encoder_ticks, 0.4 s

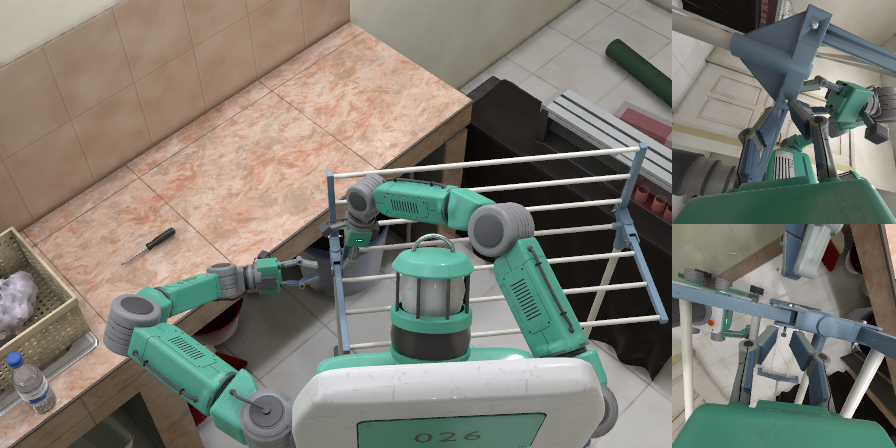R joints 118 -15 47 62 -23 -60 135, 515 133 172, -12 23 -97, 99 6 -11, 18. L joints 93 55 52 93 27 -56 168, 508 215 146, 8 -100 -2, 52 3 85, 16. Torso joints 231. Base. Camera -669 139 1821, 62 1 -79, -3 -100 -4
3386,1873,2586,2750,1787,1366,3583,18,3111,2671,2639,3112,2356,1416,3956,16,231,0,0,2048

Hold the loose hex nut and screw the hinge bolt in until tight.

3389,1874,2588,2750,1788,1364,3583,18,3129,2655,2611,3102,2374,1392,3961,16,228,0,0,2048
